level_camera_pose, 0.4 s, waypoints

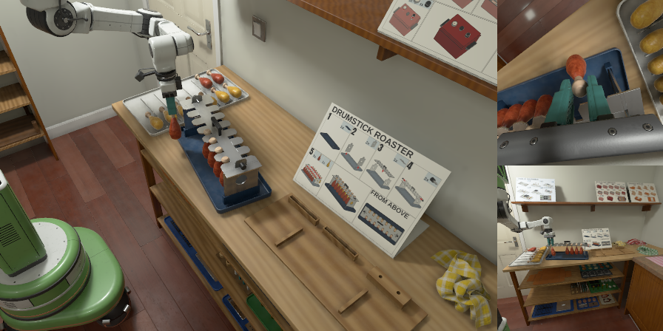R -270 821 1166, 2 100 -5, -24 5 97, 23. Base. Camera 1905, 0 68 73, 100 0 0
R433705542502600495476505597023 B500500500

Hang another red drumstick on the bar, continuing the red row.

R446708525500600500457500590016
